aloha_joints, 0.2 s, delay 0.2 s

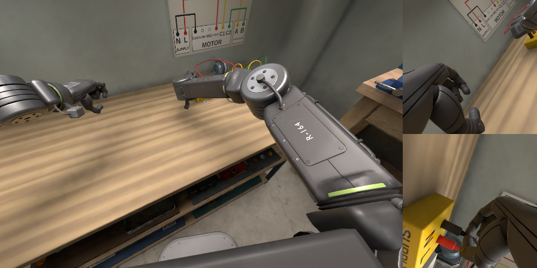R joints 97 1 -125 55 -144 58 -149, 755 -84 75, 52 -76 -40, 83 56 0, 0, tips 14 31 92, 16 44 93, 6 36 62, -8 34 55, -18 33 50. L joints 126 73 -120 126 54 -43 57, 531 239 166, 38 -10 -92, -89 24 -39, 14, tips 14 -21 90, 15 -58 92, 5 -37 63, -8 -33 55, -18 -33 50. Torso joints 584. Base. Head -8 50. Camera 129 -9 449, 64 -9 -77, -14 -99 0
[2.197, 1.273, -2.099, 2.203, 0.934, -0.759, 1.000, 0.17, 0.014, -0.021, 0.090, 0.015, -0.058, 0.092, 0.005, -0.037, 0.063, -0.008, -0.033, 0.055, -0.018, -0.033, 0.050, 1.689, 0.011, -2.184, 0.952, -2.518, 1.008, -2.596, 0.00, 0.014, 0.031, 0.092, 0.016, 0.044, 0.093, 0.006, 0.036, 0.062, -0.008, 0.034, 0.055, -0.018, 0.033, 0.050, 0.584, 0.000, 0.000, 0.000, -0.138, 0.872]

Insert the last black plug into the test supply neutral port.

[2.194, 1.267, -2.100, 2.196, 0.935, -0.755, 1.001, 0.17, 0.014, -0.021, 0.090, 0.015, -0.058, 0.092, 0.005, -0.037, 0.063, -0.008, -0.033, 0.055, -0.018, -0.033, 0.049, 1.660, 0.003, -2.195, 0.928, -2.533, 0.995, -2.580, 0.00, 0.016, 0.044, 0.084, 0.018, 0.032, 0.084, 0.006, 0.036, 0.060, -0.008, 0.034, 0.053, -0.017, 0.033, 0.048, 0.583, 0.000, 0.000, 0.000, -0.138, 0.872]
